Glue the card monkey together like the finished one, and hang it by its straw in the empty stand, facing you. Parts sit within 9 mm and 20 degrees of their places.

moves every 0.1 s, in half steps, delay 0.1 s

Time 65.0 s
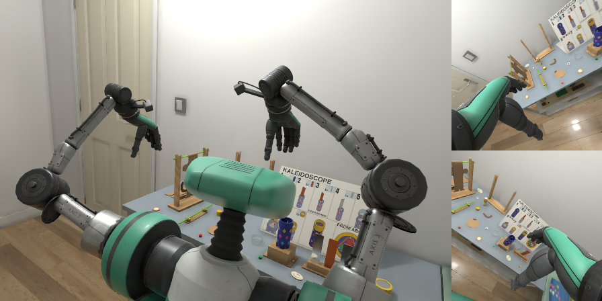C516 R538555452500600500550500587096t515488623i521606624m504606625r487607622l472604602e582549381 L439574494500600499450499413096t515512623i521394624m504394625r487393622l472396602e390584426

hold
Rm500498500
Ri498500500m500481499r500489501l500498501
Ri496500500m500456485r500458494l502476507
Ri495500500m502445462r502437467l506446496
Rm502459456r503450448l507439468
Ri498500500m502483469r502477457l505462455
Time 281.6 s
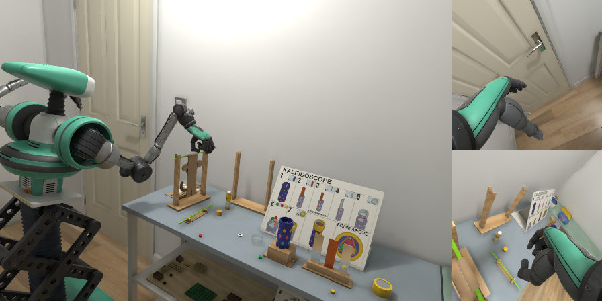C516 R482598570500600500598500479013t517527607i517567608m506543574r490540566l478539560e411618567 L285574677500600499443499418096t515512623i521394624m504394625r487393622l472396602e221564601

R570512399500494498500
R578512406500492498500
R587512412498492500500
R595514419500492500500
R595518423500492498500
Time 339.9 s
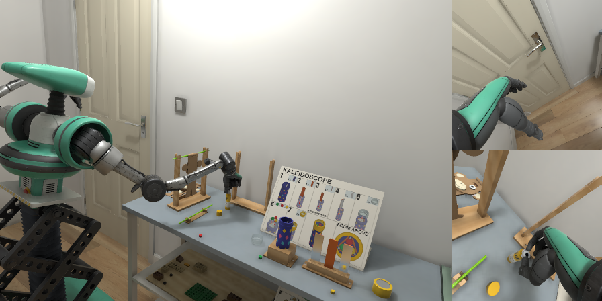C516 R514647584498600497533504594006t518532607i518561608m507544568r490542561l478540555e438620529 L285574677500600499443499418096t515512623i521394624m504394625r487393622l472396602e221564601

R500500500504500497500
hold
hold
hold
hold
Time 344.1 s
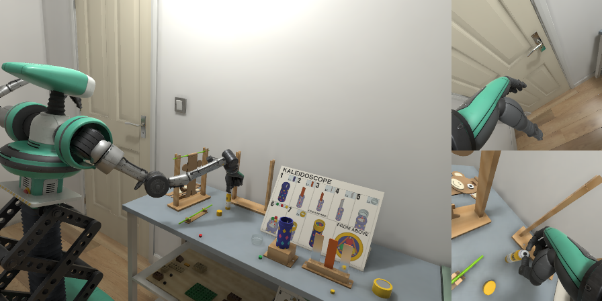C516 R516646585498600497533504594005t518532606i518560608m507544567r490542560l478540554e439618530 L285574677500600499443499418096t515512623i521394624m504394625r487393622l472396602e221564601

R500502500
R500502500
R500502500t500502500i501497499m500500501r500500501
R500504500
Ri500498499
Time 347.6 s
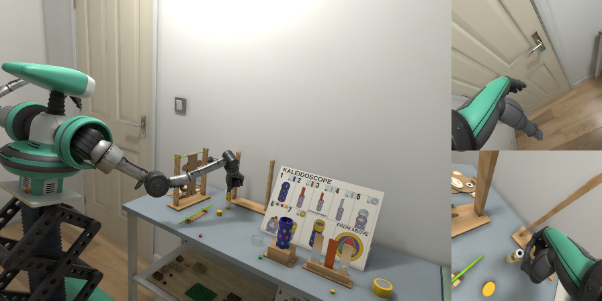C516 R517646585499600497533504594000t518540605i520551607m506544566r490542559l479541553e439618530 L285574677500600499443499418096t515512623i521394624m504394625r487393622l472396602e221564601

R500488500r500500501
R500490500
Rt500502500
Rt500502499l500500499
Rt500503499i500497498m500500499r500500499
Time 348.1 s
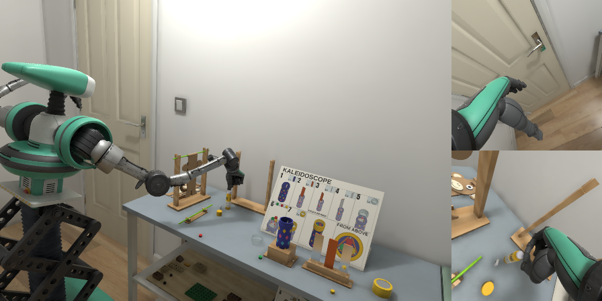C516 R517645585499600497533504594000t518540606i519551608m506544567r490542560l478540554e440617530 L285574677500600499443499418096t515512623i521394624m504394625r487393622l472396602e221564601

Rt500501500i500498499
Rm500499500
R500500498500504500500i500499499m500500501r500500501l501500501
R498500498500516500500t500496501i499506500m500500502r500500502
R496500501502530500500t499489501i498514500m500500502l501498503
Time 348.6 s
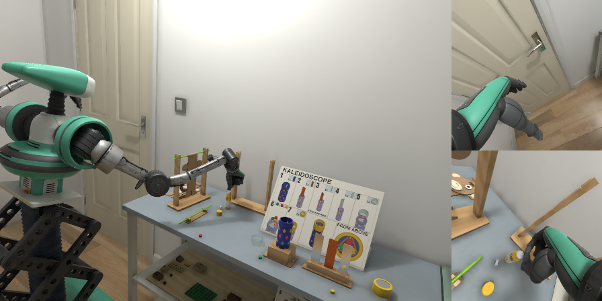C516 R516645585498600497537504593000t518539606i519553608m506544568r490541560l479540554e439619530 L285574677500600499443499418096t515512623i521394624m504394625r487393622l472396602e221564601

R496500501502542500500t499486501i498517500m500500502r500500502l501498503
R494502501502548500500m500500502r500500502l500498503
R494502501502552498500t500493501m500500505r500500502l500500502
R492502501502554498500t500497500m500500505r500500502
R492500500502556498500r500500502l500501501
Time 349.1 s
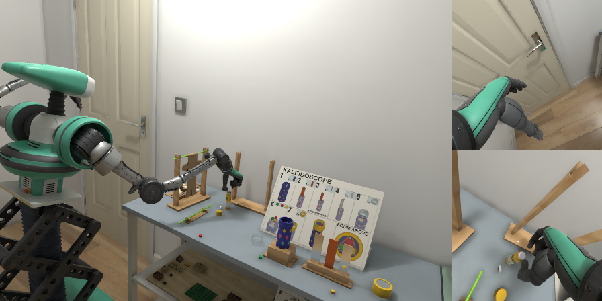C516 R515645585499600499570502572017t517525607i517569608m506544572r490541563l479538558e434625529 L285574677500600499443499418096t515512623i521394624m504394625r487393622l472396602e221564601

R494502501502554500500l500500501
R494502501500548500500r500499501l500500501
R496502501500538498500r500499501
R496500501500528498500
R498500500500518500500r500500501
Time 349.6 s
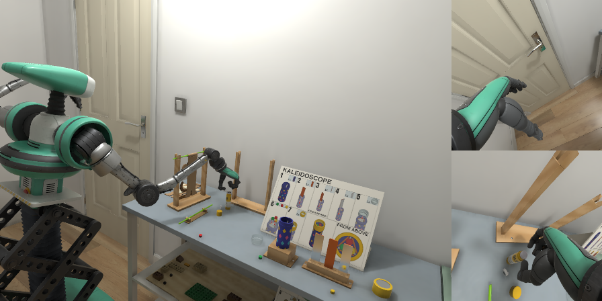C516 R514646585500600500593500537018t517524607i517570608m506544574r490540565l479539559e428630532 L285574677500600499443499418096t515512623i521394624m504394625r487393622l472396602e221564601

hold
hold
hold
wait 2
R500484498
R500470498
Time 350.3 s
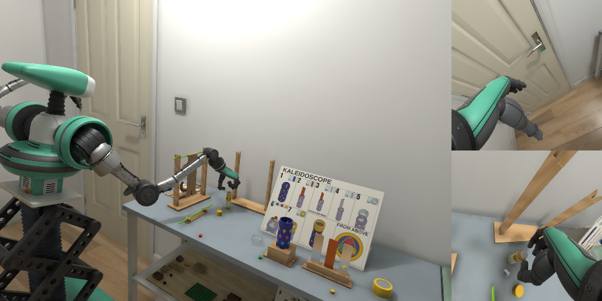C516 R514645585500600500595500532018t517524607i517570608m506544574r490541566l479539559e428630533 L285574677500600499443499418096t515512623i521394624m504394625r487393622l472396602e221564601

R500464500
R498470500
R498482500
hold
hold
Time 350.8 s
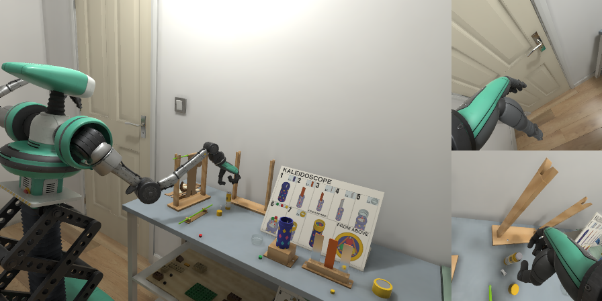C516 R514638586500600500595500532018t517524607i517570608m506544574r490541566l479539559e429628534 L285574677500600499443499418096t515512623i521394624m504394625r487393622l472396602e221564601

hold
Rt500499501i499502502
Rt501494508i498508510
Rt501482516i498522517
Rt500472515i499528513
Rt500471507i501522505
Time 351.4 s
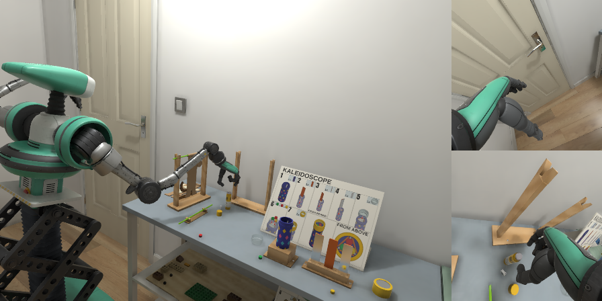C516 R514639585500600500595500532047t518506623i514592625m506544574r490541566l479539559e429628534 L285574677500600499443499418096t515512623i521394624m504394625r487393622l472396602e221564601

Rt499482500i501510500
Rt498492499i500506499
hold
hold
R500500498500494500500t499506501i500499500
R498500498500486500500t500511501i500493502
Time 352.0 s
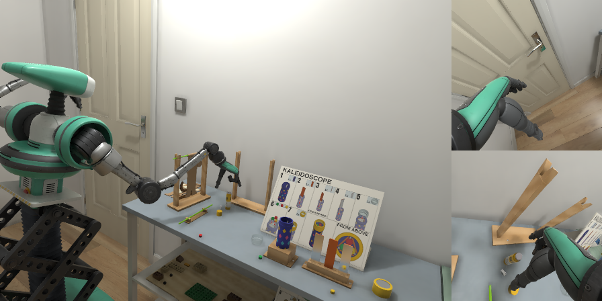C516 R514639586500600500595500532072t515488623i515606624m506544574r490541566l479539559e429628534 L285574677500600499443499418096t515512623i521394624m504394625r487393622l472396602e221564601

R493498497500476500500t500513501i500489502
R491498496500466500500t500513500i500485501
R489498494498456498500t500512500i500488500
R485500495497448496500t500513500i500490500
R483500495493442493500t500514500i500489500
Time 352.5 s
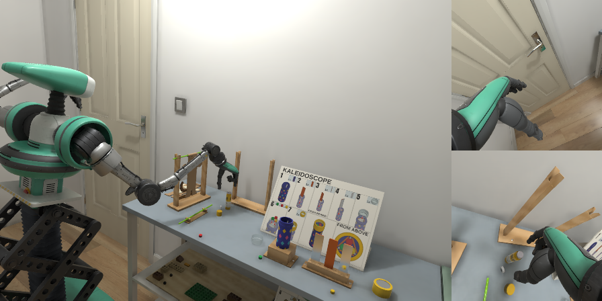C516 R512639585500600499584500554045t515506624i515589626m506544574r490541566l479539559e430629531 L285574677500600499443499418096t515512623i521394624m504394625r487393622l472396602e221564601

R483500495488440488500t500513500i500489500
R481502495484440481500t500510500i500489500
R479506496485442474500t500503500i500492500e494512471
R481512495486446468500t500502499i500494499m500500499r500500499l500500499
R481520495487452466500t500499500i500497500m499500500r499500500l500501500
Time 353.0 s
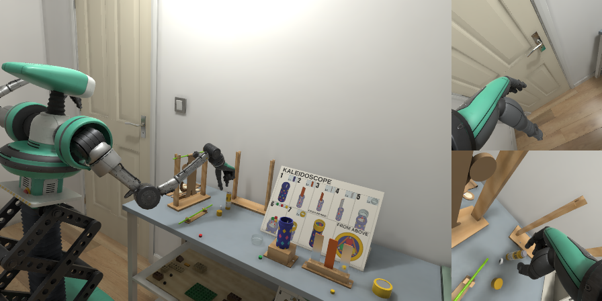C516 R507639583520598492540500592020t515523624i515572626m506544574r490541566l479539559e430631521 L285574677500600499443499418096t515512623i521394624m504394625r487393622l472396602e221564601

R483528497489462463500i500498500m499500500
R487532498491472463500t500504499i500494499m500500499r500500499l501500499
R492536500493482465500t500503500i500498500m501500500r501500500l501500500
R496540499494492469500t500504499i500496499
R496540499497498474500t500500501i500501501m500500501r500500501l500500501
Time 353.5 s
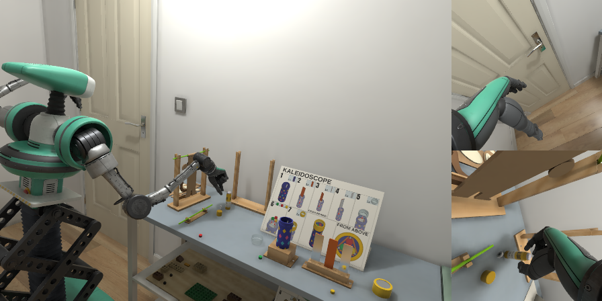C516 R505647582552585493513500599016t515525624i515568625m506543573r490541565l479539559e422638510 L285574677500600499443499418096t515512623i521394624m504394625r487393622l472396602e221564601

R496538501498500478500t500501500i500498500
R498538500497500486500t500505499i500495499m500500497r499500497l500500498
R500534500499500492500t500499500i500501500m500500501r499500500l500499500
R500530500t500498500m500500501r500500501l500500501
R500526500t500497501l500500501
